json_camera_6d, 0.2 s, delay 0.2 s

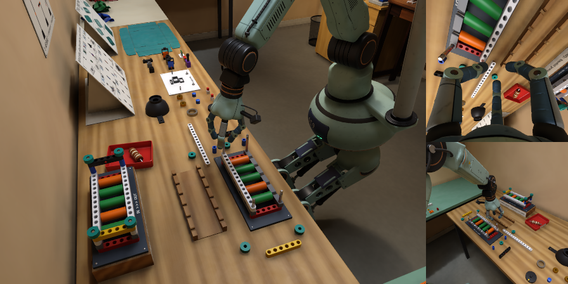R 26 -8 881, -14 80 59, -93 9 -35, 37, tips 0 -27 146, 23 13 146, -23 13 147. Base. Camera 683, -3 -77 -64
{"arm": {"position": [0.026, -0.008, 0.881], "rotation": [0.331, 0.596, -0.732, -0.933, 0.092, -0.347], "gripper": 0.037, "thumb": [0.000, -0.027, 0.146], "index": [0.023, 0.013, 0.146], "middle": [-0.023, 0.013, 0.147]}, "base": [0.000, 0.000, 0.000]}

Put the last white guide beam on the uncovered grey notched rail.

{"arm": {"position": [-0.025, -0.042, 0.956], "rotation": [0.326, 0.594, -0.735, -0.944, 0.169, -0.282], "gripper": 0.037, "thumb": [0.000, -0.027, 0.146], "index": [0.023, 0.013, 0.146], "middle": [-0.023, 0.012, 0.147]}, "base": [0.000, 0.000, 0.000]}
